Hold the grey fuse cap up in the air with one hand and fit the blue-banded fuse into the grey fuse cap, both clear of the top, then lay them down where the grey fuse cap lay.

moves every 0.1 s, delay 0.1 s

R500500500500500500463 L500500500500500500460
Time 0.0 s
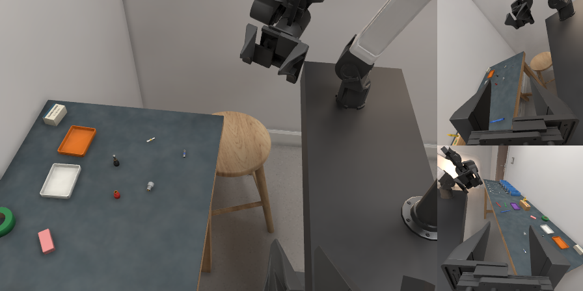C549 R519610393452518414413486546075 L524615308470525592586548515075

R498502499502498502500 L499501502499502503460
R494504496505495506500 L499502506498506508461
R489507494510492512500 L498505512496511514500
R486509492514488517500 L497509517494515519500
R484511492516486520500 L496510520493517522500
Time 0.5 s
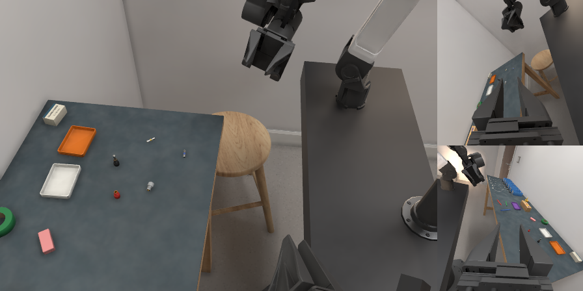C549 R516612392456521412411473537038 L524616311477524594580560504027

R482512491517485521500 L494510521492518523500
R483513491517486521500 L493508520492518525500
R483513490517486521500 L492510519492519525500
R482513490517486521500 L493510519492519525500
R480513490518485521500 L493510521492519525500
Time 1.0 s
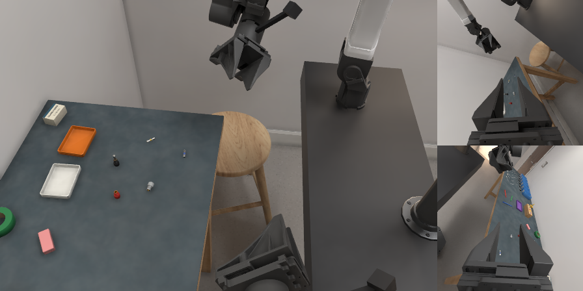C549 R509618387469533411422437503038 L522621321496530595547585475027

R479514490518485522500 L493510521492519525500
R481514490517485521500 L493511521493518524500
R482514490517486521500 L493511520492518524500
R480514491517486522500 L494510520492519524500
R479513491517485522500 L494509520492519525500
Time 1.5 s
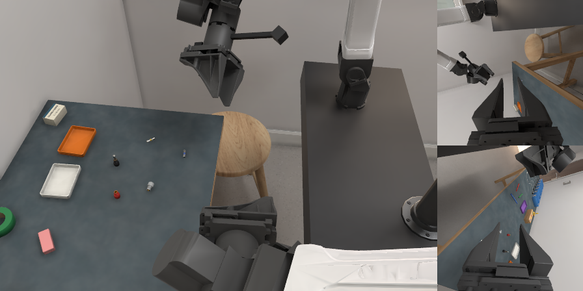C549 R500624382477550416453419465038 L519626331510543590498590457027

R478512490517484522500 L493510520492519525500
R480511490515483521500 L494510519492519524500
R483511491513481519500 L494510519492519524500
R484512491511478518500 L494510519492519524500
R483513491511477518500 L492511520492519524500
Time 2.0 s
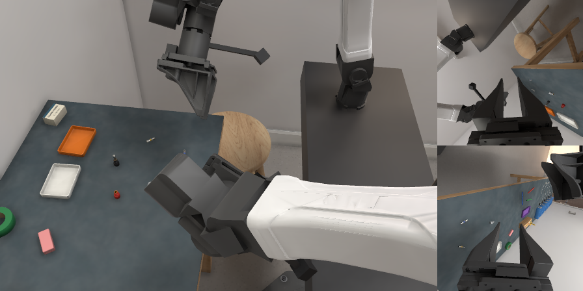C549 R491630378481563424496422437038 L516630341516559579448573456027

R483513491511477517500 L492511520492519524500
R484512491512477517500 L493511520492519525500
R485512491512477517500 L493510520492519525500
R485512492511477517500 L492510520492519524500
R485512493511478517500 L492511520492519524500
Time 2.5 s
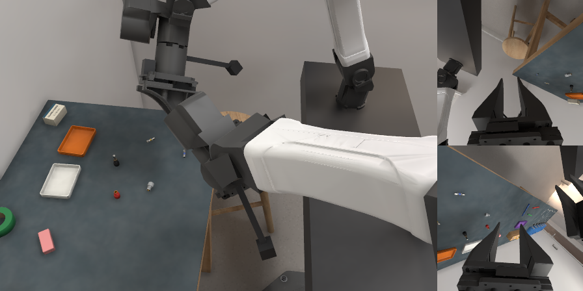C549 R484635374490572431543441432038 L512635350511574566412538472027

R485512493511478517500 L492512519492519524500
R485512492511477517500 L493511517492517521500
R485512492511477517500 L493508514494513517500
R486511493512477518500 L495504509496508511500
R487510494512477518500 L498502504
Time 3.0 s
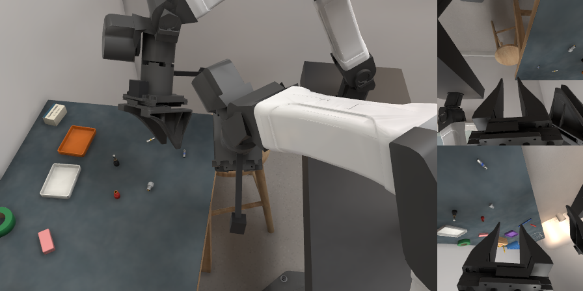C549 R476641370492581442580471448038 L509640358500583556400503495027

R487510494511478517500
R487510494510480516500 L500500502500501501500
R488510494507485511500
R489511494504492506500 L499501501
R489512494
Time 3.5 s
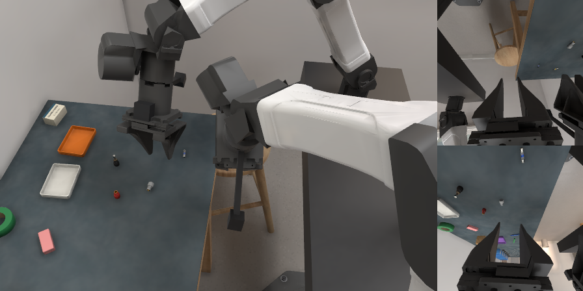C549 R471645368488587452596499474038 L509640359499583555400500497027

R490512494
R490511494
R491513495
R492512497
R494511498
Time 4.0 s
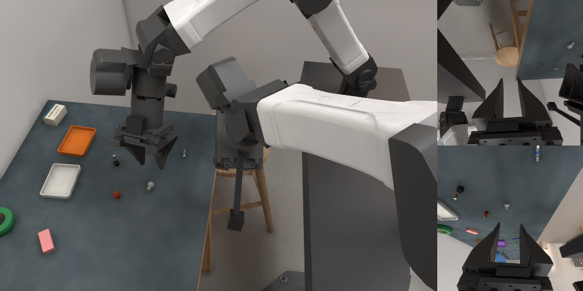C549 R467650366488587453597500475038 L509640359499583555400500497027

R496507497
hold
R498502499
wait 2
R498509499501499501500
R497519499503496502500
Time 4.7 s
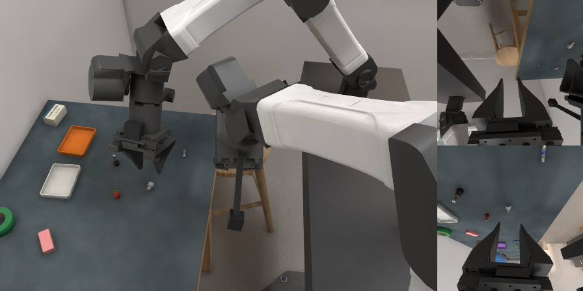C549 R466652365488587453597500475038 L509640359499583555400500497027

R498524499503495502500
R499523500503497501500
R500517501
R500513500501499500500
R500509500
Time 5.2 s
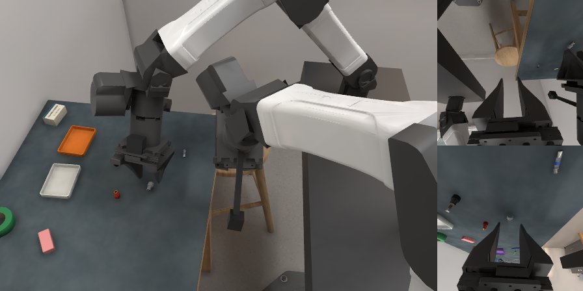C549 R465660365488588455598503479038 L509640359499583555400500497027

hold
hold
R501505500
R500509500
R500513500500500499500
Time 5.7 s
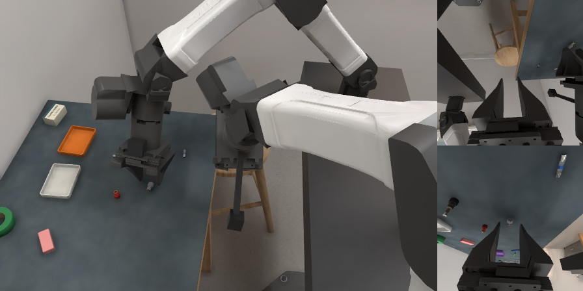C549 R465662365488588455598503480038 L509640359499583555400500497027

R499513501
R501510500
hold
hold
R501505500500500500462
hold
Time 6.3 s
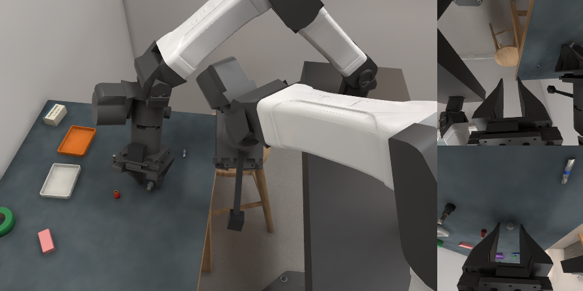C549 R464665365488588455598503479038 L509640359499583555400500497027

R499505502
hold
R500503503
R502493506501498499500
R504481510501496499500
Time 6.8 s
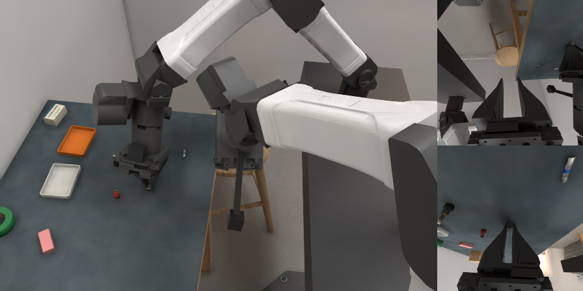C549 R464664365488588454598503479011 L509640359499583555400500497027

R506469522500496500500
R506462533499496501500 L498501502
R508464542499496502500 L492503508500500500500
R510470545 L484506516
R513476546500497500500 L474510526501499500500
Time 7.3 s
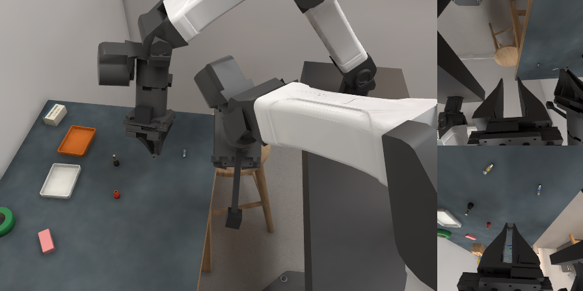C549 R468651379491589454599503485011 L507641361499583555400500497027

R513478547500496499500 L467514531
R514477549500496499500 L462517534500499499500
R514475549499497500500 L461518534500499498500
R512477539499497500500 L465519530500499498500
R509481527 L472519525500499498500
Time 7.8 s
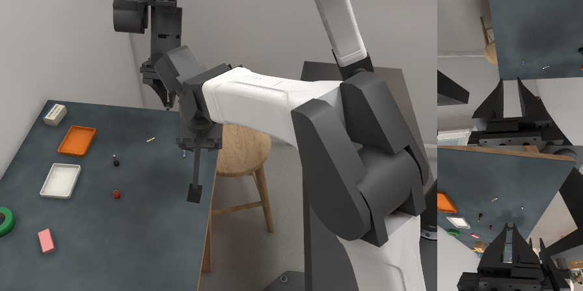C549 R474641403494589454600502490011 L490647377498582557400501495027

R504487515 L482517517
L489513511
L493511507
L494511506
R500496499 L497513505
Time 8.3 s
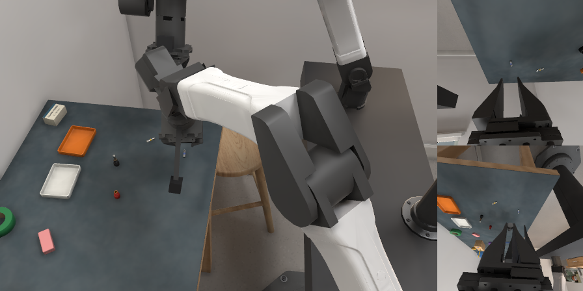C549 R476638408495589454600501492011 L483653384498582557400502494027

L499513504
L497513503
L496512503
L498510503
L499508503
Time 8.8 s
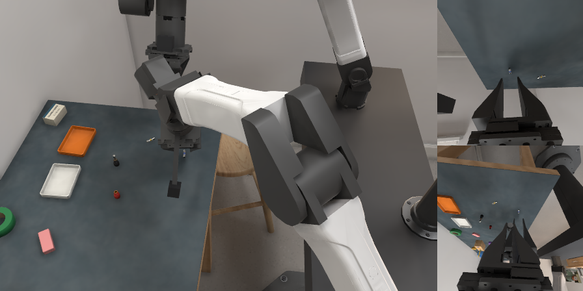C549 R476638408495589454600501491011 L482659385499583556400503494027

hold
hold
hold
L501509502500499499500
L501515503500498499500
L501516502
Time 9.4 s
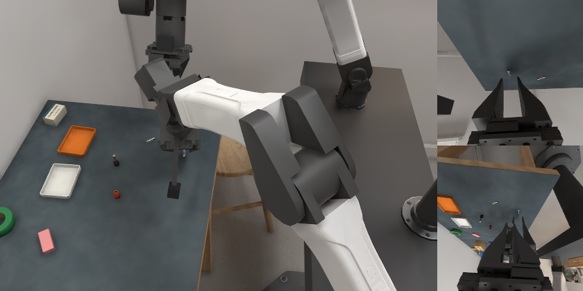C549 R476638408495589454600501491011 L482660387498583556400503493027

L502514500
L502512500
L501511500
hold
L502508500
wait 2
L501509499499500500473
hold
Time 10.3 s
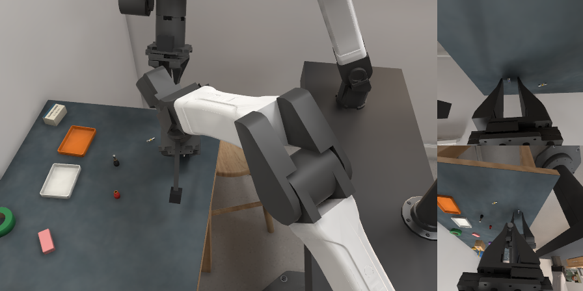C549 R476638408495589454600501491011 L482664387498582557400503492027

hold
L502509499499500499500
hold
hold
L502502499499500502500
L501490497499501507500
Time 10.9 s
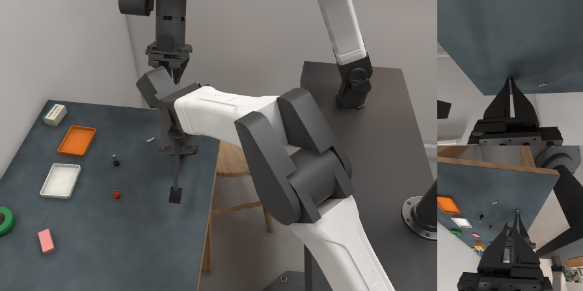C549 R476638408495589454600501491011 L482664387498582557400503492004

L501480493499502514500
L500475492500503522500
L498475494501503527500
L497479495502503530500
L497483495502504531500
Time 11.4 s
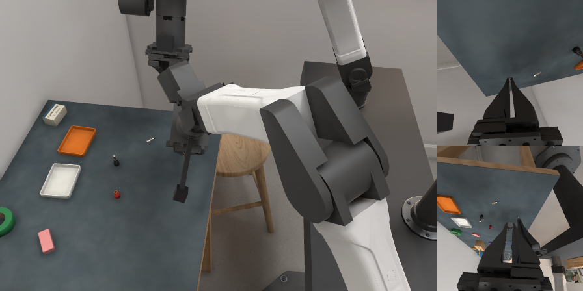C549 R476638408495589454600501491011 L482658384479580556403477496004

L498486493501504530500
R499497496 L498487492500503530500
R497497490 L498487492500503531500
R494496483 L499487493501503530500
R491496474 L499486494501504530500
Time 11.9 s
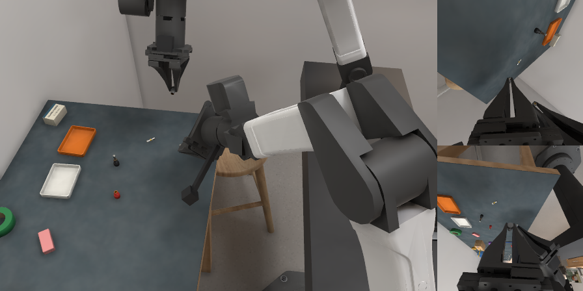C549 R476638407495589454600501492011 L481652380446559559427432500004

R491498472 L499485496501504530500
R492501476 L499487497501503528500
R494502485 L501492499500502520500
L504497503499501510500
L504499507
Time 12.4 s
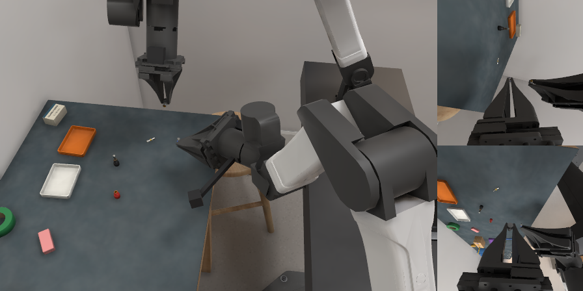C549 R473637397495589454600502492011 L481646379429529564464407502004

L503501509
L501501507
L500501504
R497501499
hold
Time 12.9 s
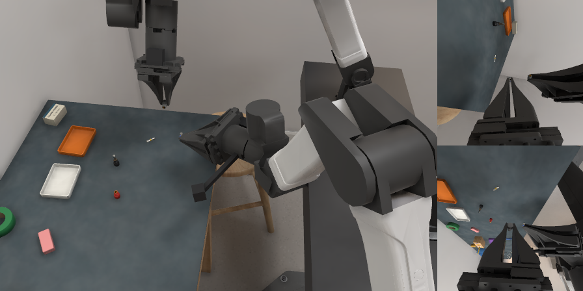C549 R473637396495588454600502492011 L482645381428527564467406502004

hold
L495499503500500500500
L490495506
L485490509501501500500
L481489508502502499500
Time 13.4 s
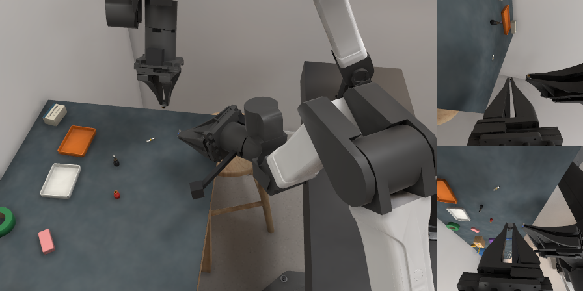C549 R472637396495588454600502492011 L480643383428526564467406501004

L481490507
L485491506501501499500
L491493506
L495495506
L497496506
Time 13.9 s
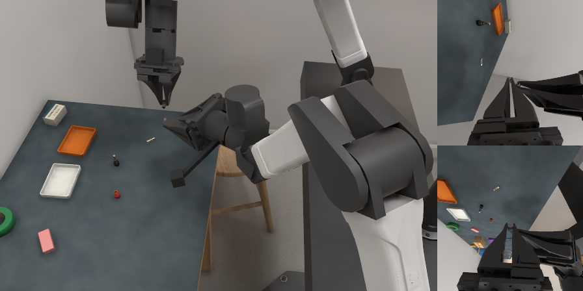C549 R472637396495588454600502492011 L473639386430525566466406500004

L498496506
L498499504
L498501503
L499502502
hold
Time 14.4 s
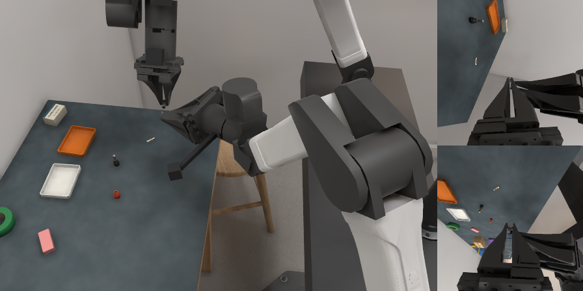C549 R472637396495588454600502492011 L472637388430525567466406499004

hold
R500501499 L502502504500502499500
R502500499500500499500 L504501506501504499500
L502501505
L503500505501502500500
hold
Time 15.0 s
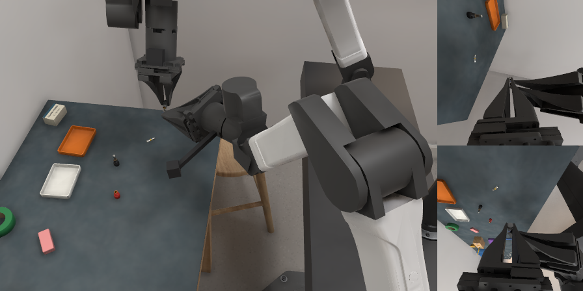C549 R473637396496588454600501492011 L473636390432524569466406499004

L500499502501501500500
hold
L503500503
L502501503500501500500
L501502502
hold
L500500502
L501500503501501500500
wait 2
L499499499500499501500
L498499497500497501500
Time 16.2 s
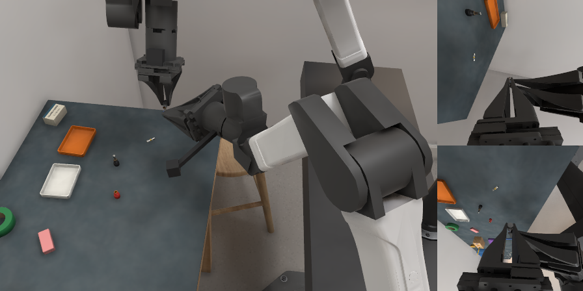C549 R473637396496589454600501492011 L473636390433524570466406499004

L499500498
hold
hold
L500499501
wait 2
L502500503501501500500
L502499504502502500500
R500499499
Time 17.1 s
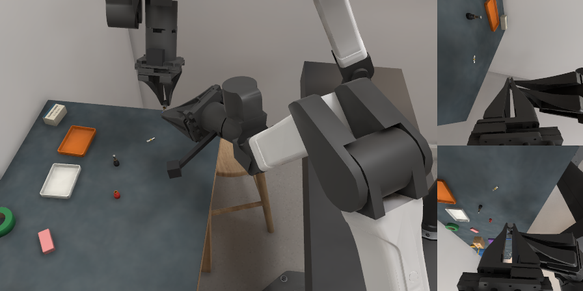C549 R473637396496589454600501492011 L473636390431524569466406499004

hold
L501500502501501500500
L501499503
hold
L500500502
L500501502
L501501503500501500500
L502500504
L500500503501501500500
L501500504
L502499505501502500500
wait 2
R500498492497499500500 L508496511503505500500
R499497486495498501500 L512493518504508500500
R499495480492497501500 L516491523505511500500
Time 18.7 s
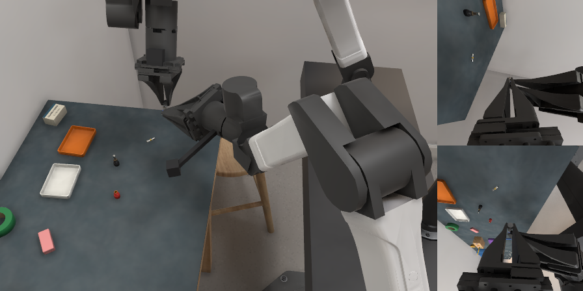C549 R473637396496588453600501492011 L473635391433523570466406498004

R498493473490496502500 L522489529506514500500
R498491466487495502500 L527486535507517500500
R498490459484494503500 L532483541509520500500
R498488453482493503500 L538480547510523500500
R498486447479492503500 L543476552511526501500
R498483441477491504500 L549473557512528501500
R498481437475490504500 L554470562513531501500
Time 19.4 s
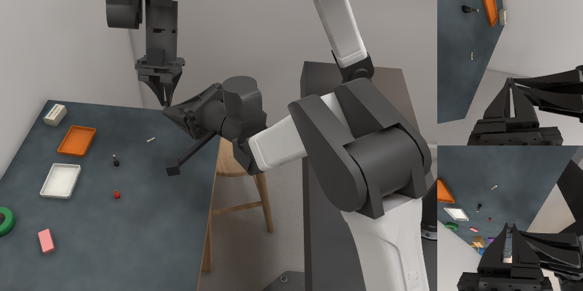C549 R473637394496587451600500493011 L474635392434522572466406498004

R498481436 L555470563
R499481436475490504500 L555470562513531501500
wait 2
R499485447479492503500 L546476553511526501500
R498488459484494503500 L536482543509520500500
R499491470488496502500 L526487533507514500500
R499494482493497501500 L516491522504509500500
R500497493498499501500 L506496510502503500500
R500499503501501500500 L498501500500499500500
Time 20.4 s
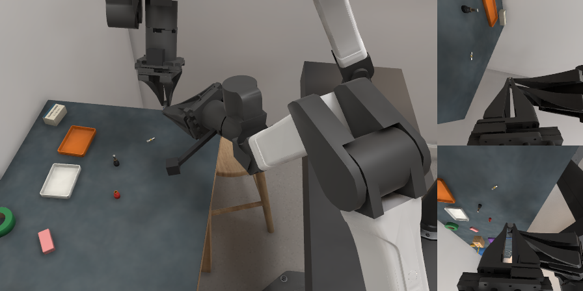C549 R473637395496588452600500492011 L474635392433522571466406498004

R500500505502501500500 L497501498499498500500
hold
hold
L499501501500499500500
R500499502500500500500 L500500502500500500522
R500499501 L500499501
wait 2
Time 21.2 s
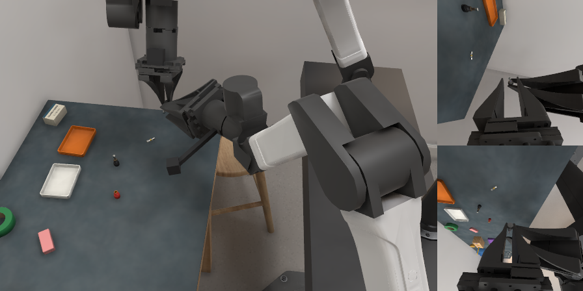C549 R473637396496588453600500492011 L474635392433522571466406498026

L501499499
L506498490
R499500500 L512496479499500499500
R497504493500501500500 L517495471498499495500
R494510486500502501500 L519493470497498489500
R491519473500503501500 L522494469495498482500
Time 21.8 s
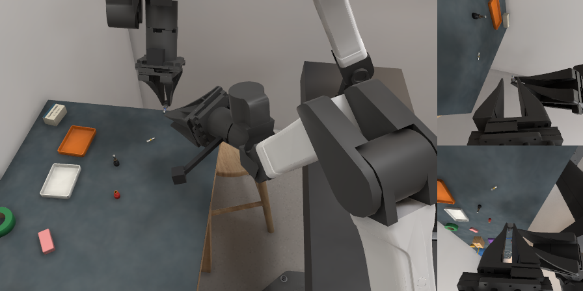C549 R473637395496588453600500491011 L477635385433526570464407500026

R491527465500504500500 L524497469494497478500
R490530461499504500500 L528500467492497476500
R491529462499505500500 L528501466492497476500
R490528463500505500500 L526500469493498479500
R491529464500504500500 L518498476495498485500
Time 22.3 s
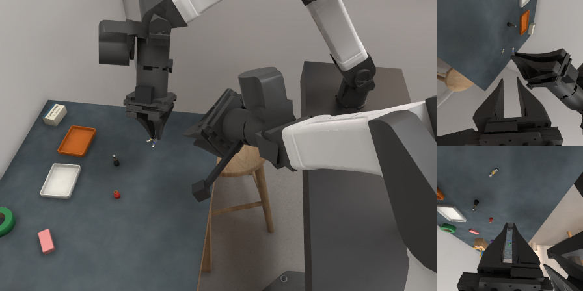C549 R468648379491587452599502485011 L488634370445555563434425507026

R493528468500504501500 L509497487497498491500
R494525475
R496520485 L500495500
R498517493500501500500
R500515497
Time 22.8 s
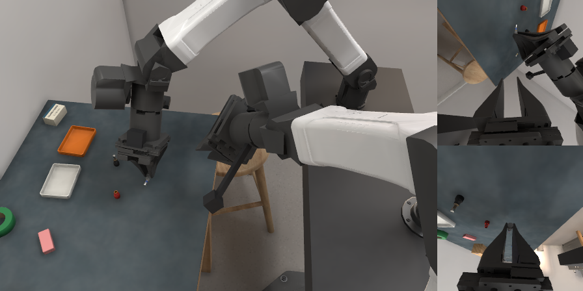C549 R464659366488587452598503480011 L493634363452566558424436509026

R501515500
R502514501
R502512501
R501508500
hold
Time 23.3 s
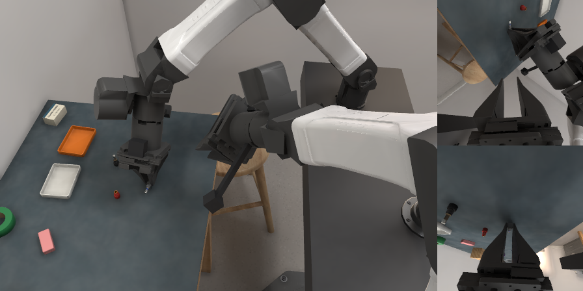C549 R464664366487587452598503479011 L493634363452566558424436509026

hold
R500504500501500500517
hold
R501504501500500499500
hold
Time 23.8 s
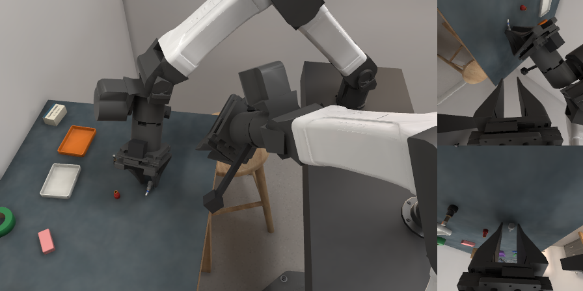C549 R464665366487587452598504479028 L493634363452566558424436509026

R503503499
R503497499
R502489501
R502477504
R502466505
